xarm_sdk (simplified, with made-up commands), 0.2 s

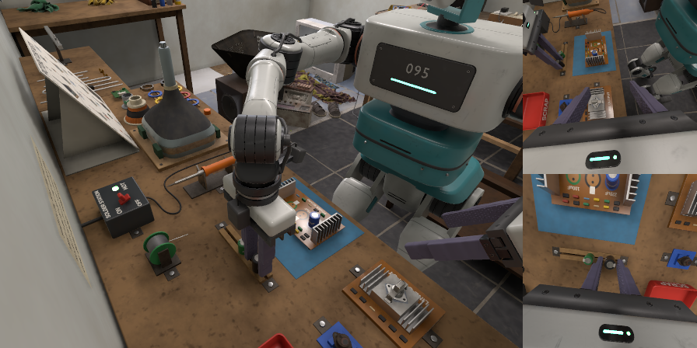R 587 -6 35, 0 0 -100, 12 99 0, 33. L 400 198 135, -7 -64 -77, -99 11 0, 94. Base. Camera 822 253 517, -53 -57 -63, -73 68 0
right.set_servo_cartesian([586.6, -6.3, 35.2, 179.8, -0.2, 172.9])
right.set_gripper_position(219)
left.set_servo_cartesian([400.1, 198.5, 135.2, -179.8, -40.0, -96.1])
left.set_gripper_position(624)
base.move(0.0, 0.0, 0.0)

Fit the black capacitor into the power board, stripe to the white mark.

right.set_servo_cartesian([587.1, -6.7, 33.0, 179.8, -0.1, 172.9])
left.set_servo_cartesian([400.0, 198.5, 135.1, -179.8, -40.0, -96.2])
